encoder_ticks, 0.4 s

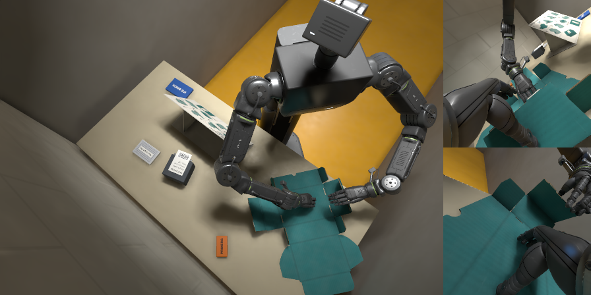R joints 48 32 -96 88 78 -29 -40, 385 -24 13, 1 3 -100, 4 100 3, 81, tips 13 -10 102, 18 89 104, 4 90 105, -10 90 102, -23 88 86. L joints 23 48 -51 96 110 -50 -80, 403 113 116, 2 -39 -92, -4 92 -39, 81, tips 13 10 103, 18 -87 105, 3 -90 105, -10 -90 102, -24 -88 86. Torso joints 839. Base. Camera 524 -354 1264, -35 0 -94, 15 99 -6
2596,2414,956,3048,2939,1720,1592,81,13,-10,102,18,89,104,4,90,105,-10,90,102,-23,88,86,2310,2596,1472,3141,3296,1485,1139,81,13,10,103,18,-87,105,3,-90,105,-10,-90,102,-24,-88,86,839,0,0,2048

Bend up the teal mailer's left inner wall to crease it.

2591,2397,950,3020,2937,1716,1592,81,14,-7,103,18,89,104,0,95,106,-10,90,102,-23,88,86,2348,2684,1438,3305,3216,1523,1316,73,13,5,105,18,-78,105,3,-80,105,-10,-79,102,-23,-81,90,837,0,0,2048
